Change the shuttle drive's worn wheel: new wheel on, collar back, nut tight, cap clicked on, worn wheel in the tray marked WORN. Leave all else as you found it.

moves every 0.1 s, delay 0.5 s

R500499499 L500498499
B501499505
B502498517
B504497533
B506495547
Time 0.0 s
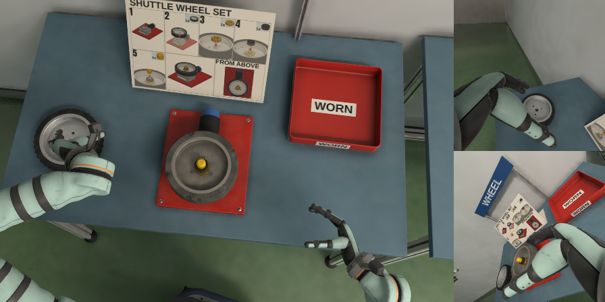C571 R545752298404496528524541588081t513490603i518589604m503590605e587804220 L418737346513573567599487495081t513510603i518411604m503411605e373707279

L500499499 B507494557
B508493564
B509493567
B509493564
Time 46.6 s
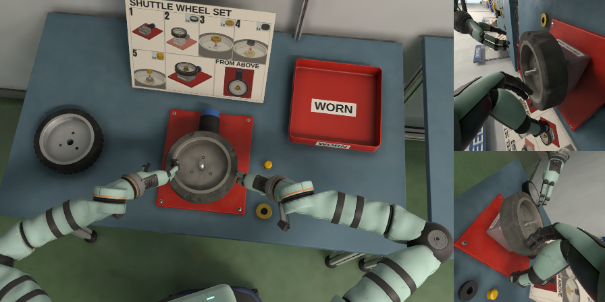C571 R516789334505594533406493534051t513507605i520571605m506571605e604742287 L456790344497568573400500496052t513493605i518429605m504428605e370758278

R487503512513490496500 L500507499
R488505510512491497500 L500507499
R493510506508494498500 L500507499
R497515502 L500506499
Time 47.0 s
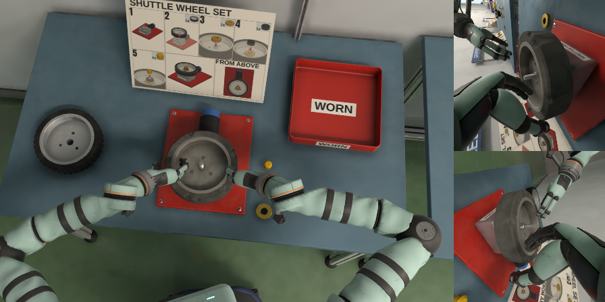C571 R510790340504585552401495516051t513507605i520571605m506571605e600746291 L461792346498571571400500496052t513493605i518429605m504428605e374761282

R499518500501499500500 L501506499
R500516499t500502500i500496500m500497500 L501506499t500498500i500503500m500503500
R500510499t500508500i500491500m500492500 L500504498t500492500i500509500m500508500
R500503499t500512500i500487500m500488500 Lt500489500i500512500m500512500
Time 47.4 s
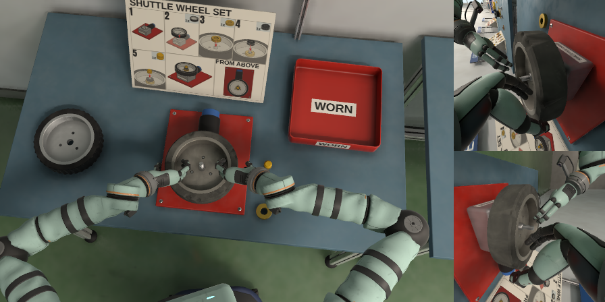C571 R504792347499573568400499500051t513507605i520571605m506571605e596751295 L461796346498571571400500497052t513493605i518429605m504428605e375763281

Rt500511500i500488500m500488500 Lt500489500i500512500m500512500
Rt500511500i500488500m500488500 Lt500489500i500512500m500512500
Rt500510500i500493501m500488500 Lt500502500i500512500m500512500
Rt500511500i499502500m500501500 Lt500496499i500501499m500500499
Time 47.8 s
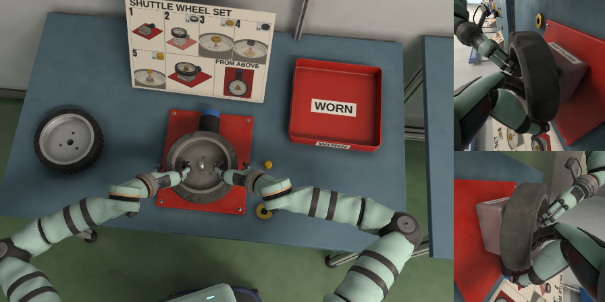C571 R504799348498571570400500497051t513508605i520570605m506571605e595757294 L461800346498571571400500497051t513493605i518429605m504428605e375765281

Rt501515495i498492497m499492496 Lt502481494i499508496m500501497
Rt504531486i497482493m499484491 Lt504463485i499517491m500506495
R500498499t506540476i497474489m498476487 Lt505458479i499523489m500511495
L501497499
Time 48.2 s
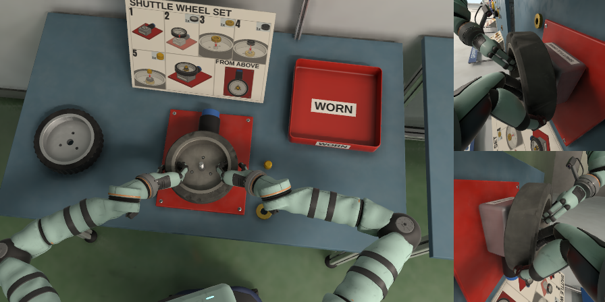C571 R503801348498571570400500497026t513520605i521558606m506558606e595758294 L461800346498571571400500497028t513483605i518443605m504442606e375766280

R501497499t506541477i498475490m497477489 L502496499t505458478i499526487m501514495
R501492499t506541476 L502493499
R501488498i498476490 L502488498
R501485497 L502484498
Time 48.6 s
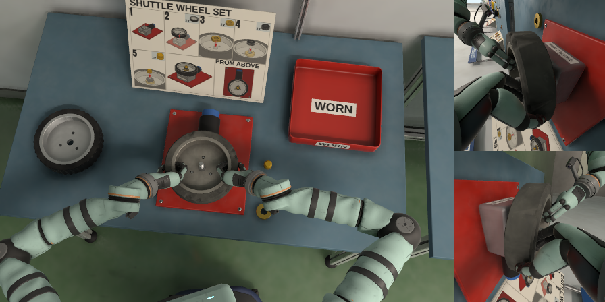C571 R504801348498571570400500497022t513523605i520557605m506557605e595758294 L461800346498571571400500496022t513481604i517447604m504446603e375766280

R502481496501500500500 L502481497
R502477496 L502476497
R502473496 L502472497
R501471497 L502468497
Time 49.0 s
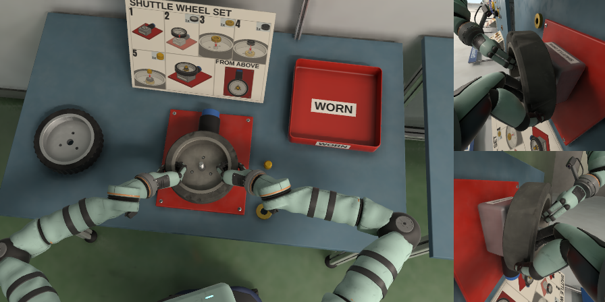C571 R503800348498571570400500497021t515523605i525555605m507556605e595757294 L461800346498571570400500497021t514480604i518447604m504446604e375765281

R500471500 L500470500
R495477512 L495478512
R491485525500498499500 L490485525500499500500
R488492535 L487491534
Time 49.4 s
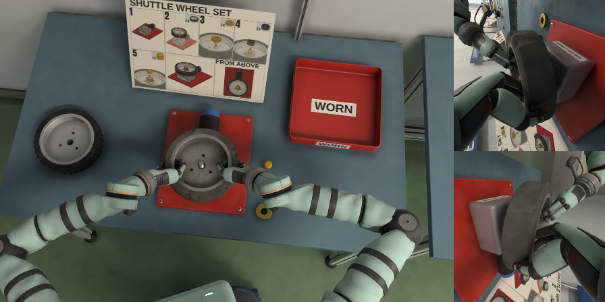C571 R503794348498571570400500498020t517522605i527555605m507555605e596753295 L461794346498571570400500497021t514480604i518447604m505446605e374761282

R486496541501498500500 L486494539501498500500t504459478m499515493
R486496542501498500500 L486495540501497500500
R487496540501498499500 L487495538
R489496533501498499500 L489495531501498500500
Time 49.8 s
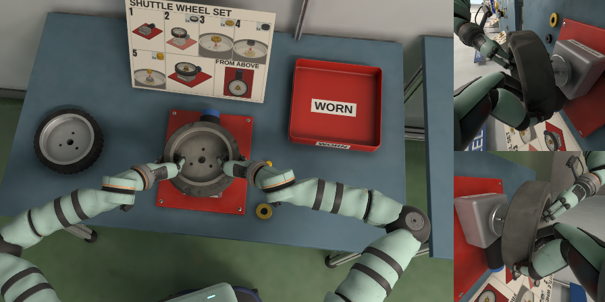C571 R503783350498571570400499498021t516521605i526554605m507554605e595746296 L461783348498571571400500497021t514479604i518447604m505446605e374754284

R492495523 L492495522
R496495510501499500500t502543475i490477489m497480489 L496494510
R499496500
hold
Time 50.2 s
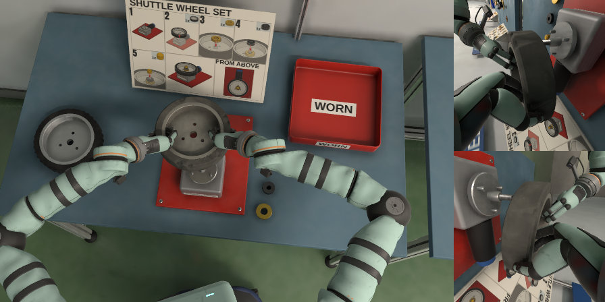C571 R497782369496571570400499495021t516521605i526554605m507554605e585744304 L455782366496571570400500494021t513479604i518447604m503446605e378751288

Ri494477490m495481490
hold
L500497498
Li498526487m501516492
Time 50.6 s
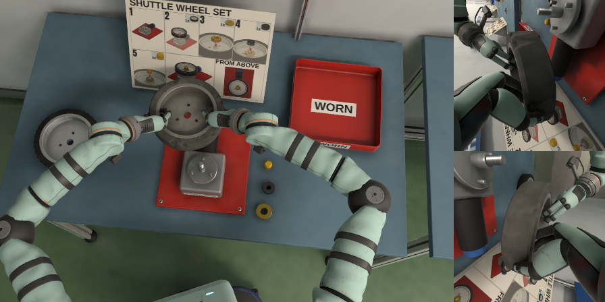C571 R493782381495571570400500493021t516521605i525554605m508554605e576744309 L451782378495571570400500493021t513479604i518447604m503446605e382751291

R500496496m498479489
R500496495
hold
hold
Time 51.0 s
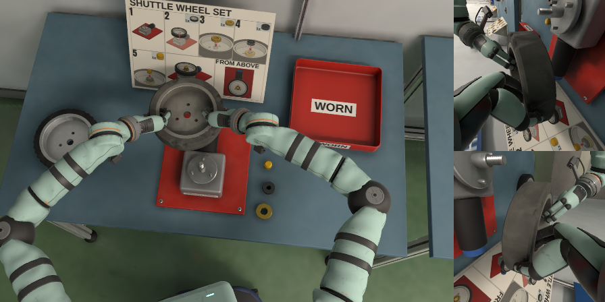C571 R493782381495571570400500493021t515522605i524554605m507555605e576744309 L451782377495571570400500493021t513479604i518447604m503446605e382751291

hold
B501498500
B503491498
Rt503543475i493476489 B506480494
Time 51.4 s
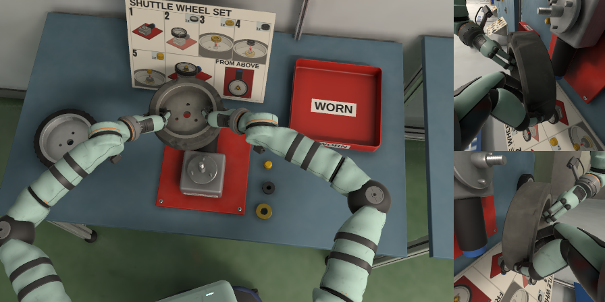C571 R493782381495571570400500493021t515522605i524554605m505555605e576744309 L451782377495571570400500493021t513480604i519447604m503446605e382751291

B509470491
B511462489
B513454486
Rt505542476i499477490 B515447484
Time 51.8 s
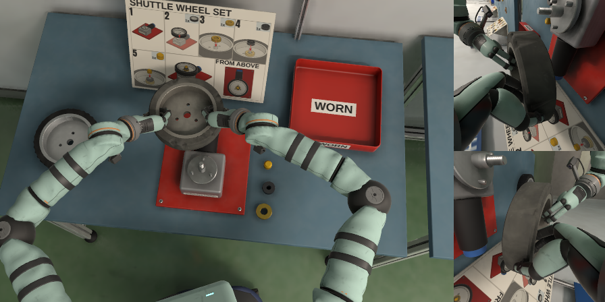C571 R494782381495571570400500493021t515522605i524554605m505555605e577744309 L451782378495571570400500493021t513480604i519447604m503446605e382751291

B517442483
B518439482
Ri492476489 B518437481
B518437481
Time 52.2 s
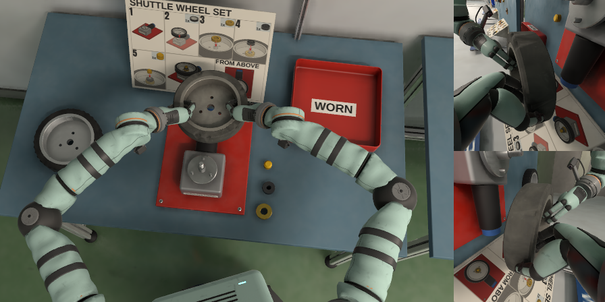C571 R513783386497571570400500496021t512522604i517555605m504555605e591745311 L471782384497571571400500496021t513480604i519447604m503446604e397751299

Lm501516491 B517439482
B516443483
Rt504543475i496477490 B515449485
B513456487
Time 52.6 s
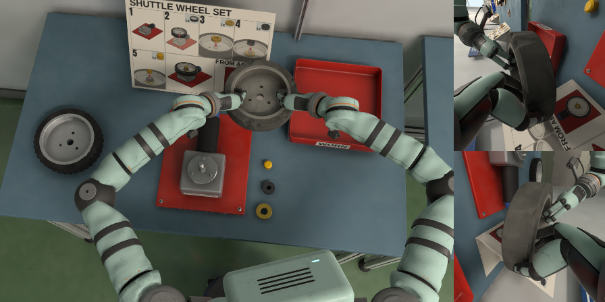C571 R548782394501571571400500501021t515521605i526554605m505554605e621744314 L505782394501571570400500501021t513480604i519447604m503446605e425751312

R496495497500500499500 B511463489
B508472492
B505482495
R496495496
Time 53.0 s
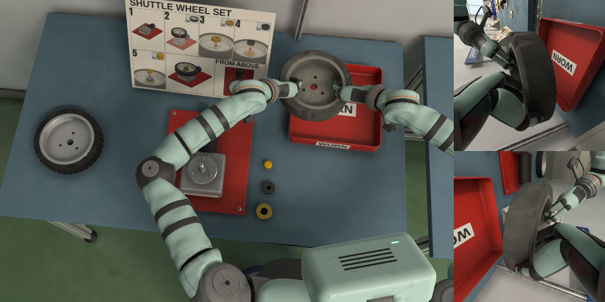C571 R584782399504571570400499507021t513521605i520554605m505554605e653744316 L542782402505571570400500507021t513480604i519447604m503446604e457751325

hold
hold
hold
hold
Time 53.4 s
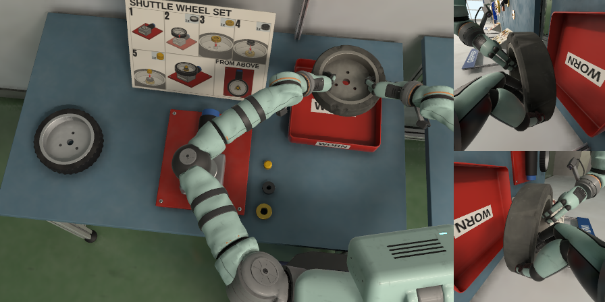C571 R604783402506571570400500509021t511522604i516555605m504555605e672744317 L562782406507571570400500510021t513480604i519447605m502446604e477751331

R503497498500501501500
Rt505543476i501477491 Lt504459479m502517491
hold
R499495496
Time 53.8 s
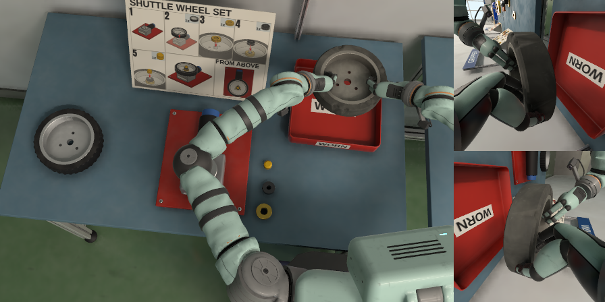C571 R604782402507571570400501509021t511522604i516555605m504555605e674744317 L561782405507571570400500510021t513480604i519447605m502446604e479751332

hold
R500498497 L500497497
R500508497 L500508497m499515492
R499520497 L500520497
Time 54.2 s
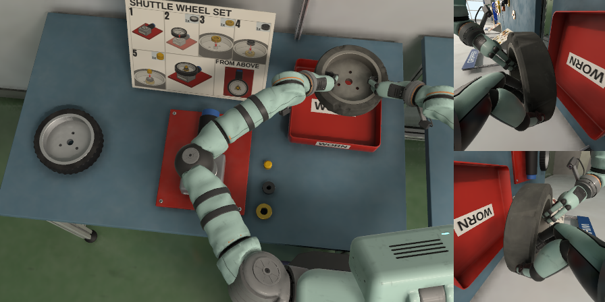C571 R605783402507571570400500510021t510522604i514554605m504555605e674744317 L562782406507571570400500510021t514480604i519447605m504446604e480751332

R498530497 L499530498
R498534497 L498534498500501500500
R499533497 L499534497
R499531497501501500500 L500532496
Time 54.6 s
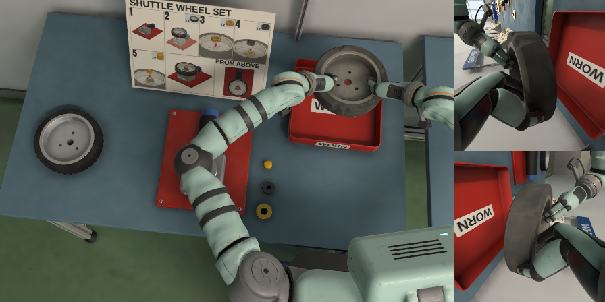C571 R604783402507571570400500510021t510522604i514555605m504555605e674745316 L562783406507571570400500510020t514480604i519447605m506446604e480751332

R499529497t505543476i502477490 L500530495
R499528496 L500529496
R500526496 L500526496
R500524496500500500500t502543476i492480491 L500522497
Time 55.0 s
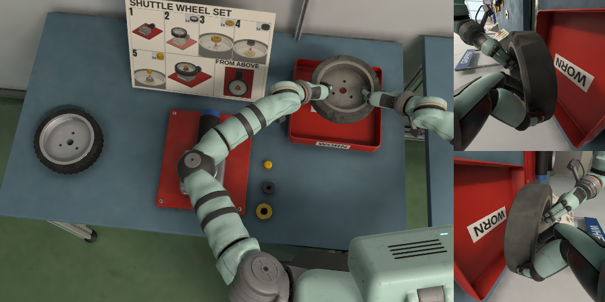C571 R604799402507571570400500510021t510522604i514555605m504555605e673753316 L562798406508571570401500510020t515480604i519447605m506446604e480759331

R500517496 L500515497
R500509496 L500508497
R499505496 L500505496
R499504496 L500504496
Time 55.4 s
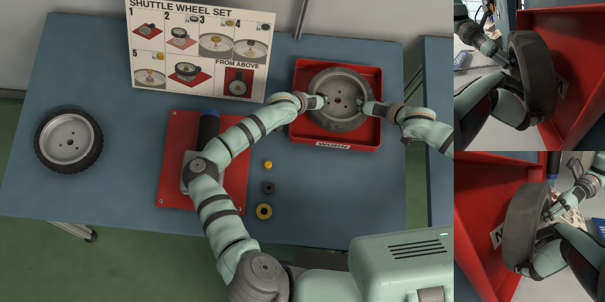C571 R604814402507571570401499511020t514521605i526553605m505554605e670762316 L562813406508571570401500510021t515480604i519447605m506446604e483768329

R499501497 L500501496
R500499497
hold
hold
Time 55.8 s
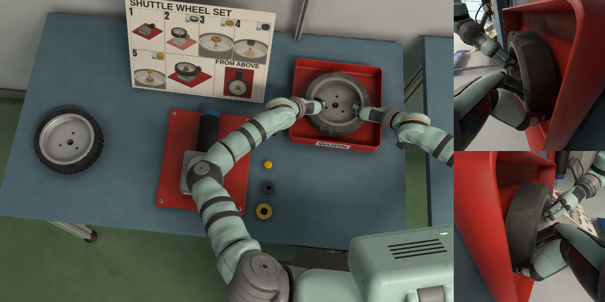C571 R604822402507571570401499511021t512521604i520554605m504554605e668767315 L562821406507571570401500510021t515480604i519447605m506446604e485772328

R500500498t501527490i499487496m500488495 L500501498t501475491i498515494m499509496
Rt500503500i500499500m500499500 Lt500498500i500501500m500501500
Rt500499500i500501500m500501500 Lt500501500i500499500m500499500
Rt500499500i500501500m500501500 Lt500501500i501499500m500499500
Rt500499500i500502500m500502500 Lt500501500i500498500m500498500
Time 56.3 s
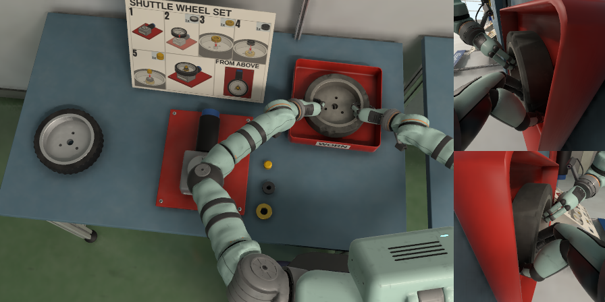C571 R604823401507571570401499511021t511521604i519554605m504554605e667768315 L561823406508571570401501510020t514480604i519447604m506446604e485773328

Rt500498500i500502500m500502500 Lt501502500i500498500m501498500
Rt501493499i500508499m500508499 Lt500507499i500491500m500491500
Rt502491499i500514499m501510499 Lt500507500i499489501m499489501
Rt502494500i500515499m501507500 Lt499504500i499492500m498492501
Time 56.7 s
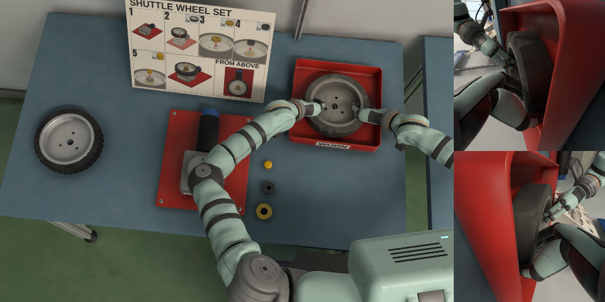C571 R604823401507571570401499511024t510519605i520556606m504556606e667768315 L562823406508571570401501510024t514482605i519446605m506445604e486774328

Rt501498500i500511499 Lm498497501
Ri501502500m501501500 Lm498499500
Rt501501500i501496501
R499492498i500494501 L501492498
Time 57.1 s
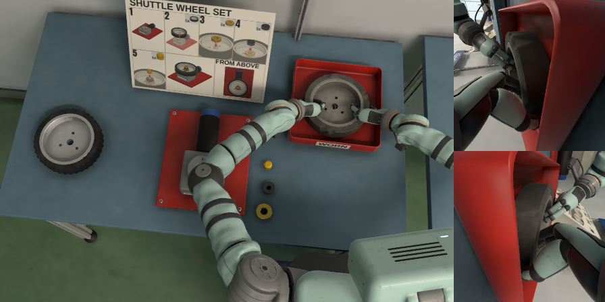C571 R604824401507571570401500511030t510517605i519558605m504559606e667768315 L561823406508571570401500510030t514485604i519442605m507442604e486774328

R499481498 L501481498t500499500
R500471498 L500471499501500500500
R500465498501500500500i500499500 L500465498
R500458498503500499500t500495500i500505500m500505500 L500458498503500500500t500505500i500494500m500495500
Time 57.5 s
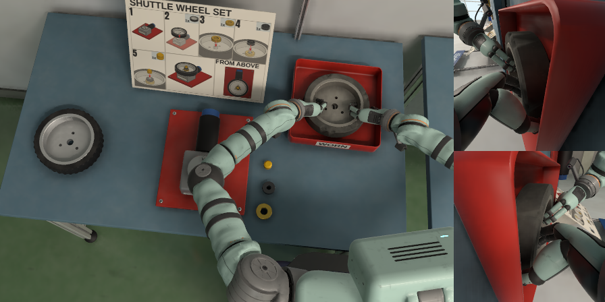C571 R604824401507571570401500511046t512511604i520573604m505566606e667768315 L561823406508571570401500510042t513489604i518434605m504434605e486774328

R500451498505500499500 L500452498505500499500
R496448497506500500500 L496448498506500499500
R488449496506500500500 L488449497506500500500
R477457494506500499500 L477458495505501500500
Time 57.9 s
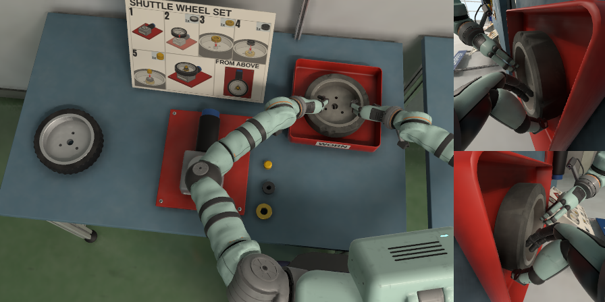C571 R604817401507571570401500511043t513512604i520567605m505567605e669765316 L562816406507570571401500510042t513488604i518434605m504433605e484770329

R462471492504501499500 L462472494503502499500
R452484491502502500500 L452484494
R448492490 L448494494500502500500
R453497491500501500500 L453498494500502500500
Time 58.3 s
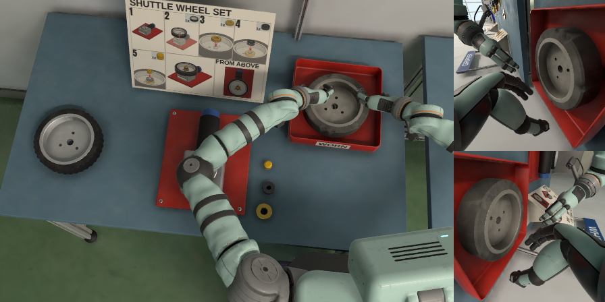C571 R603796401508566575401500511051t513508604i520571605m505571605e673756315 L561796406508566575401500510051t513492604i518429605m504429605e479762329

R464498492500502500500 L464499495
R477498494 L477499496
R491499496 L491498498
R500499498
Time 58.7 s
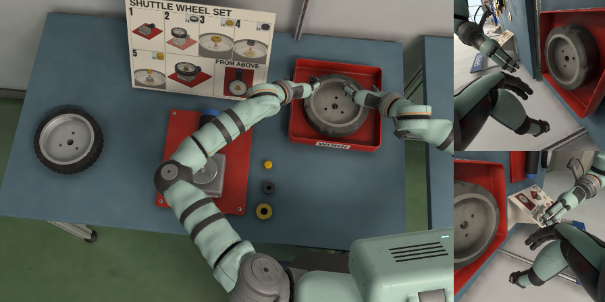C571 R588783398510562578401500512052t513507604i520572605m505572605e666755320 L546783403509562578401500512052t513493604i518428605m504429605e466754323

hold
hold
hold
hold
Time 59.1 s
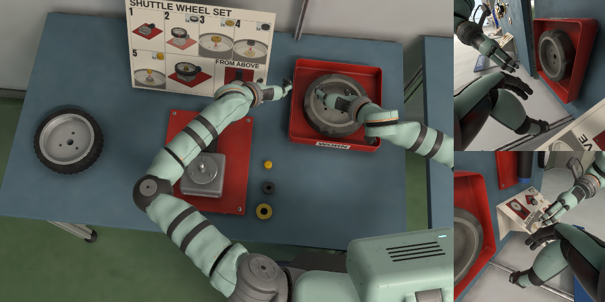C571 R571783396512562578401501515052t513507604i520572605m505572605e653757325 L529783402511561578401500514052t513493604i518428605m504429605e457752315

R502498499
hold
R502498499
hold
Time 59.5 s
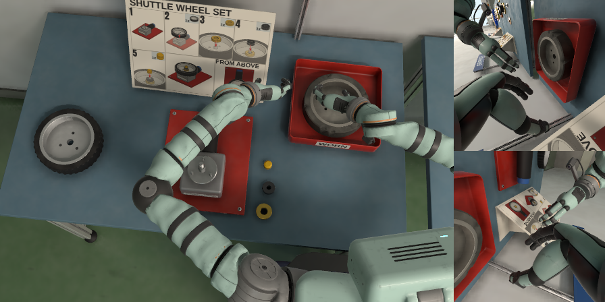C571 R571783396512562578401500514052t513507604i520572605m505572605e653758325 L529783402511562578401500514052t513493604i518428605m504429605e457752314

hold
hold
B500503500
B499509502
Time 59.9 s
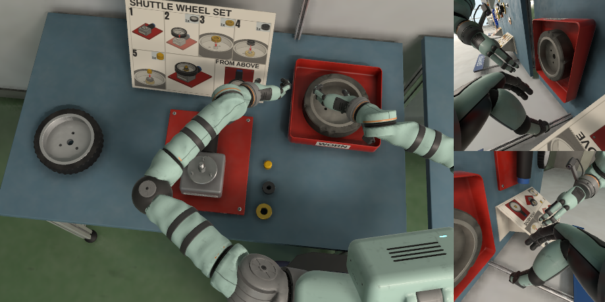C571 R571783396511562578401500514052t513507604i520572605m505572605e653758325 L528783402511562578401500514052t513493604i518428605m504429605e457752314

B497517503
L496499498 B496524504
B496531505
B495538506
B493544507
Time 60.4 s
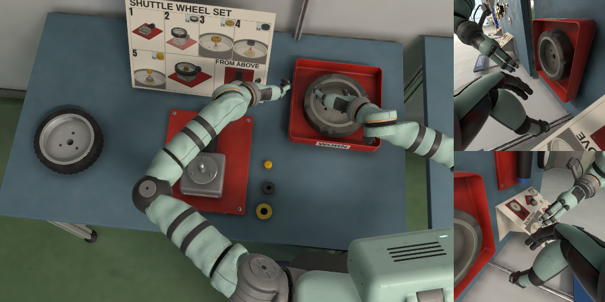C571 R571783396511562578401500514052t513507604i520572605m505572605e653757325 L528783402511562578401500514052t513493604i518428605m504429605e456752314

B492549509
B492554510
B492558510
B491562510
